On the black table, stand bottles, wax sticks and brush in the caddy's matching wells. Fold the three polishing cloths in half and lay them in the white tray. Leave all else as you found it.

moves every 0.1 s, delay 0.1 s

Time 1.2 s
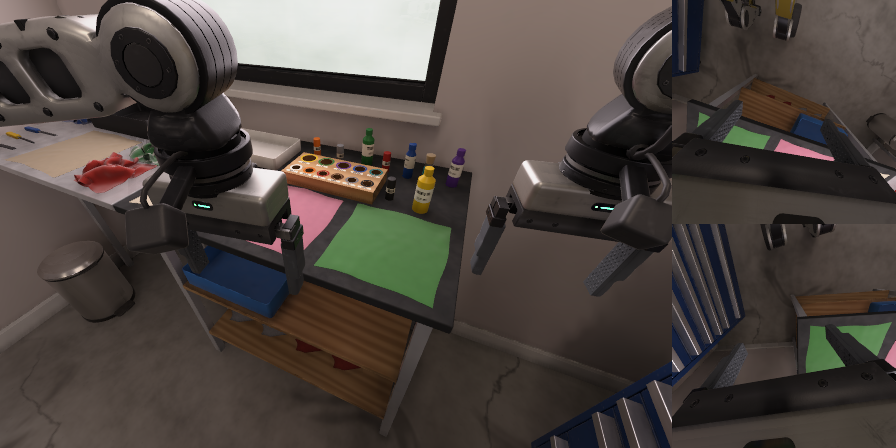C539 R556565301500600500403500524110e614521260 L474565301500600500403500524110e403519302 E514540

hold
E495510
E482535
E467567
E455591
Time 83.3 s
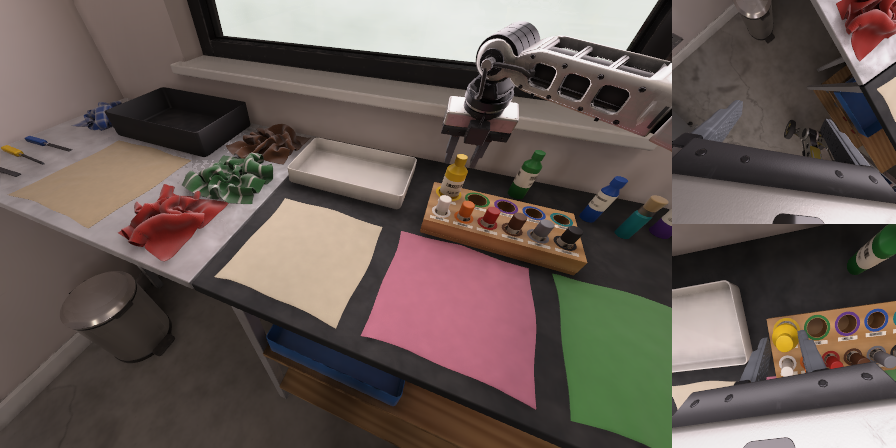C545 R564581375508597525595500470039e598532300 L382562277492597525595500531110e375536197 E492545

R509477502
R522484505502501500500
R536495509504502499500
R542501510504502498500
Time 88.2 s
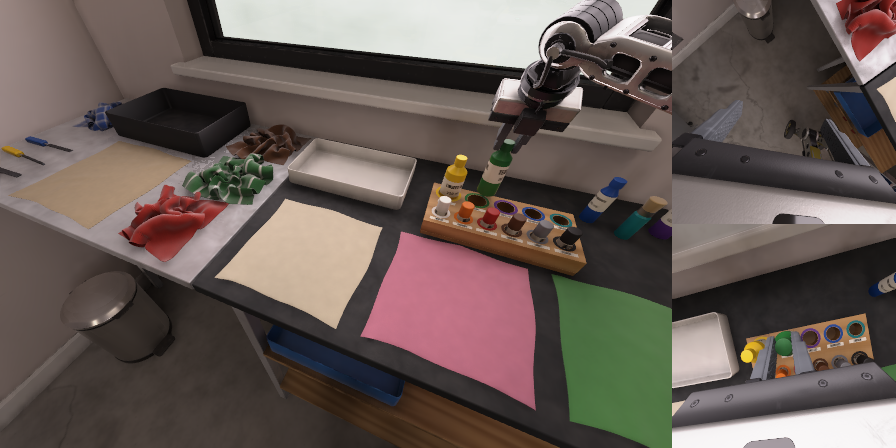C545 R581571371515591538592500462021e610531290 L382563277492597525595500531110e375536197 E492545

R496507498
R500505500
hold
hold
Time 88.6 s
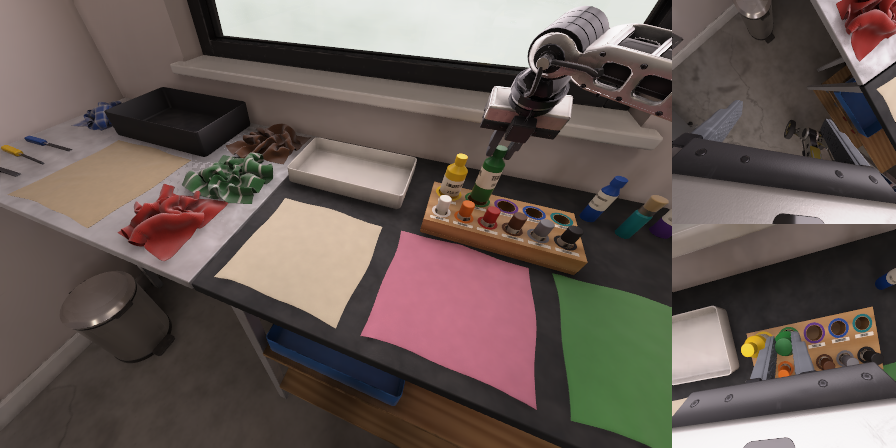C545 R579573370515592537592500462021e610530290 L382562277492597525595500531110e375536197 E492545

hold
R500501501
R501503501
R501507501500500499500
R501510500
R500512500
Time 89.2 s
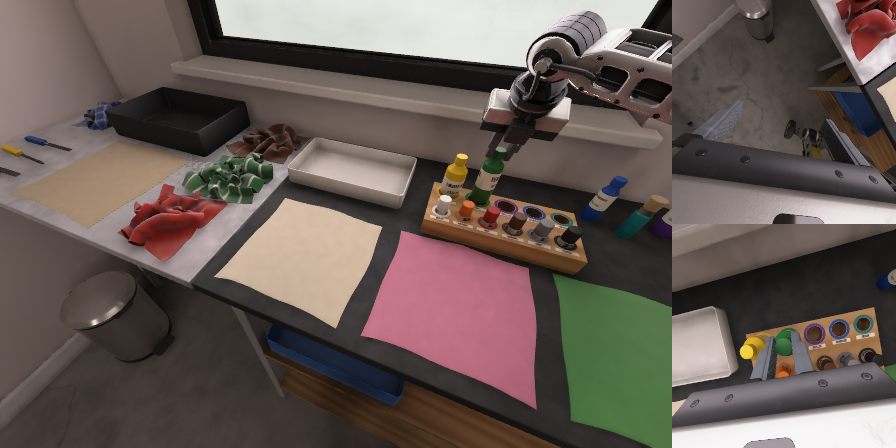C545 R579575370516591537592500462021e610531290 L382562277492597525595500531110e375536197 E492545

R500514500
R500513500
R500511500500500500504
R500508500
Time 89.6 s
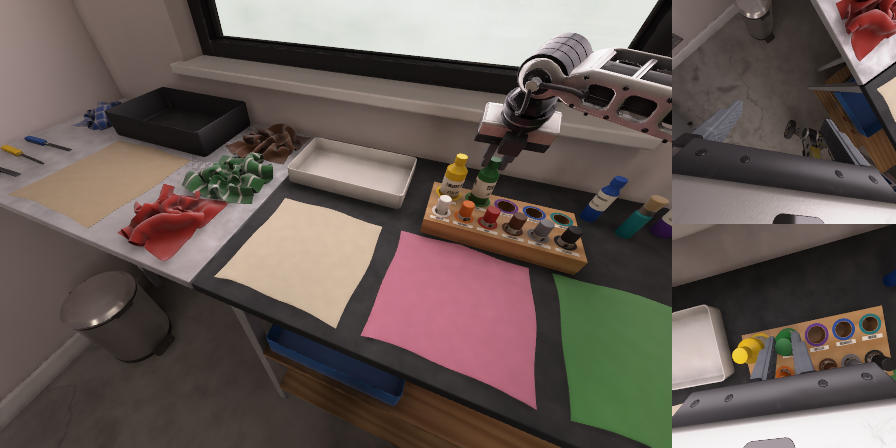C545 R579581370516591537592500462021e610532290 L382562277492597525595500531110e375536197 E492545

R501504500
R500501500
hold
R500500500
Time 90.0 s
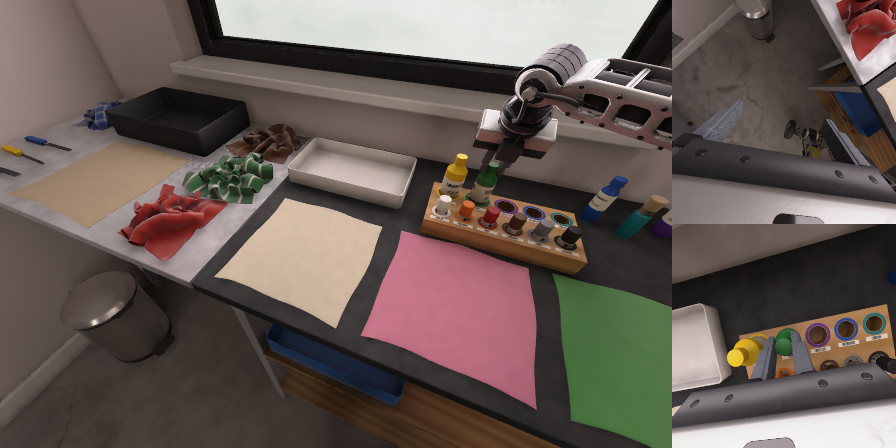C545 R579583371516591537592500462021e610533290 L382562277492597525595500531110e375536197 E492545

hold
R500500500500500500511
hold
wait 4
R500495500500500500507
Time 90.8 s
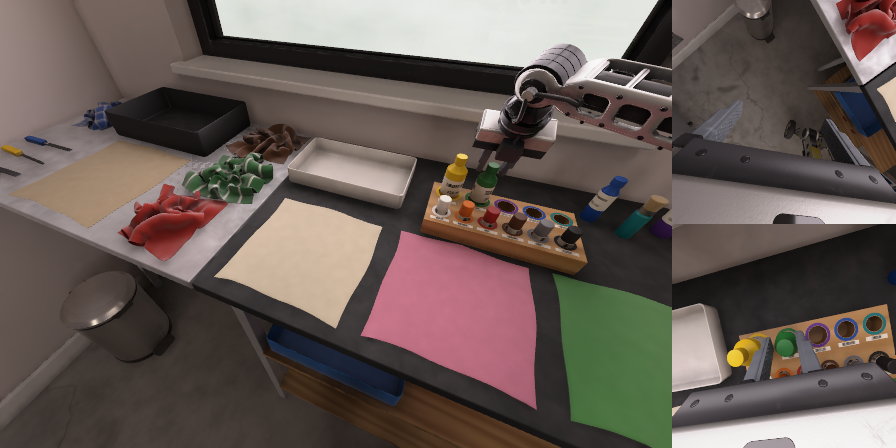C545 R579583371516591537592500462032e610533290 L382562277492597525595500531110e375536197 E492545

R501489499
R505480499500501500500
R511475498
R526483496501503499500
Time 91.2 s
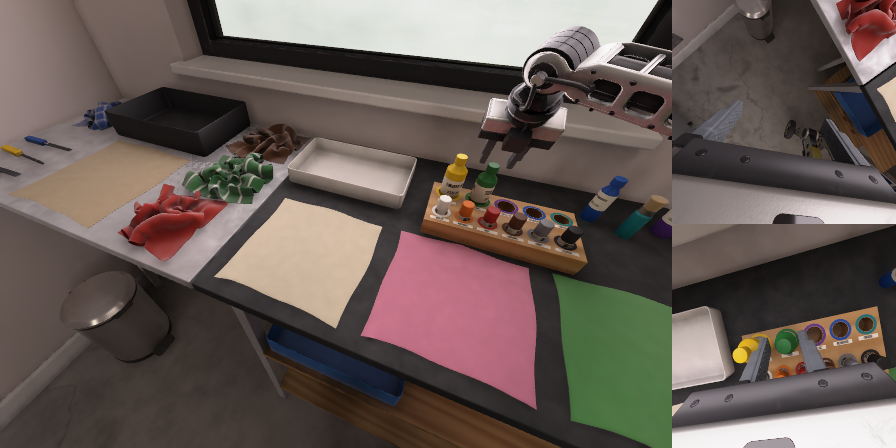C545 R581577370516591537592500461039e611532289 L382562277492597525595500531110e375536197 E492545

R539494493502505499500
R546501491502506499500
R547501491502506499500
R548501492502506499500
